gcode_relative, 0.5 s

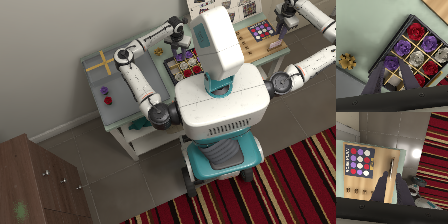R 413 -447 127, 0 0 -100, -99 -15 0, 22. L 487 68 68, 0 0 -100, -59 -81 0, 40. Base. Camera -426 207 1461, 40 0 -92, -24 -96 -11

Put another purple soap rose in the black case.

T2 G91 G1 X0.2 Y0.2 Z-7.8 A0.0 B0.0 C0.0 S53.6
